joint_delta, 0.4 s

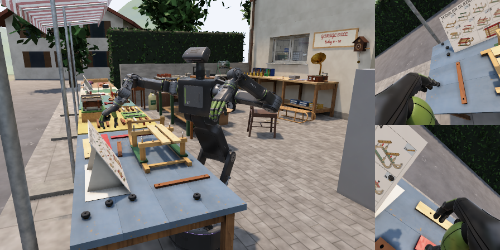R joints 108 49 -114 98 62 -71 84, 572 -294 181, 1 0 -100, 88 -47 1, 51, tips 15 14 125, 24 80 126, 6 80 126, -10 40 66, -21 39 59. L joints 18 83 17 122 85 -90 26, 383 385 311, 0 0 -100, -100 9 0, 96, tips 15 12 123, 21 -106 124, 4 -106 125, -13 -107 122, -28 -104 102. Torso joints 454. Base. Camera 1470 1064 592, -75 -61 -25, -63 78 0

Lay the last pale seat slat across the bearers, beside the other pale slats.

R490550494365544593326501t501499500i500500500m500500500r500500500l500500499 L500501499500501501500500 B500500500
